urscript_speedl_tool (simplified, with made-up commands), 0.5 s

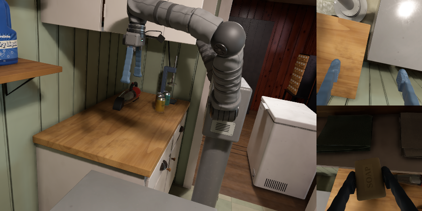R -93 -52 1354, -71 71 3, 4 0 100, 54. L -77 183 849, 0 100 0, -23 0 -97, 124. Camera 579, 4 32 95, 99 -14 0

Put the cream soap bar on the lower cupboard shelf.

right: speedl(in_tool([0.001, 0.023, 0.000, 0.00, 0.00, 0.00]), a=5)
right: rq_move(165)
left: speedl(in_tool([0.000, 0.000, 0.000, 0.00, 0.00, 0.00]), a=5)
left: rq_move(0)
